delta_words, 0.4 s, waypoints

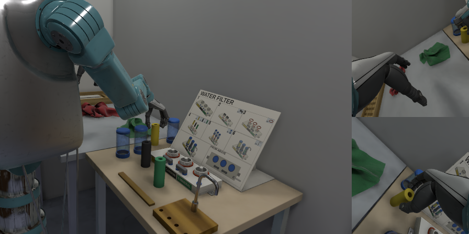R -65 387 1181, 0 100 0, 81 0 58, 51, tips 15 14 124, 21 80 125, 4 80 125. L -395 234 1243, 0 100 0, -55 0 -84, 96, tips 15 12 123, 21 -106 124, 4 -106 125. Base. Camera 480, 2 28 96, 100 -7 0

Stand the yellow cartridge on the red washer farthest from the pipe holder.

R down 11 tipaway 0 close 13t500506500i500492500m500492500 L right 0 B500500500
